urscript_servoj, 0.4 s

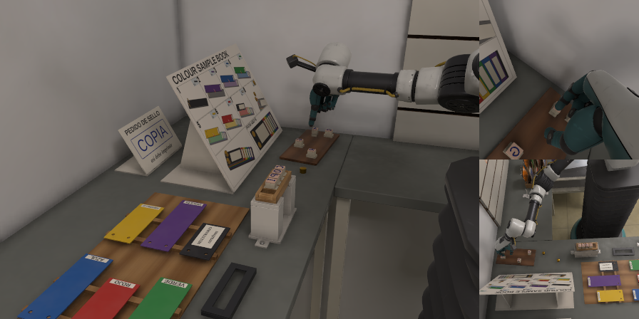R joints 10 53 71 18 -69 82, 402 -704 73, 18 2 -98, 6 -100 -1, 16, tips 15 25 124, 15 69 125, 6 43 74, -10 40 66, -22 40 59. Torso joints 419. Base. Camera 271 501 496, 25 -87 -42, -96 -27 -1
servoj([0.1679, 0.9307, 1.2384, 0.3194, -1.2042, 1.4287])
rq_move(212)
set_thumb([0.015, 0.025, 0.124])
set_index([0.015, 0.069, 0.125])
set_middle([0.006, 0.043, 0.074])
set_ring([-0.010, 0.040, 0.066])
set_little([-0.022, 0.040, 0.059])
set_torso([0.419])
set_base([0.000, 0.000, 0.0000])

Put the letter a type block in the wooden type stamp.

servoj([0.3789, 0.8468, 0.9159, 0.1793, -1.1271, 1.3952])
set_ring([-0.010, 0.041, 0.066])
set_base([0.000, 0.000, -0.0001])
